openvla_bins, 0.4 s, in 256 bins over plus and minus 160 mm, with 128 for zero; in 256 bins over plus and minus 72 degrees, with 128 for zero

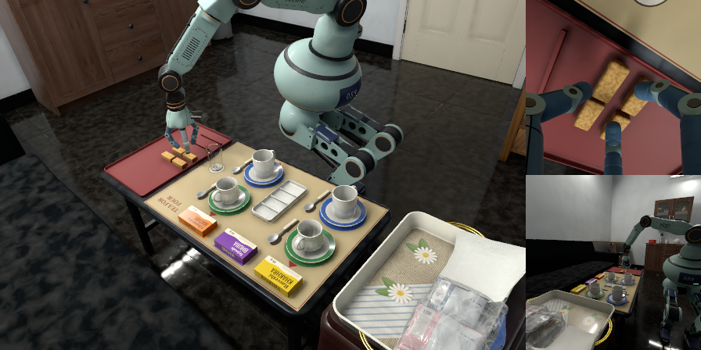R -270 -104 1376, 7 79 61, -66 50 -56, 47, tips 0 -32 146, 28 16 147, -27 16 146. Base. Camera 1240, -8 -78 -62

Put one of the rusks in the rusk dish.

128 135 135 128 129 128 86 128 128 128 128 128 128 128 128 128 128 128 128
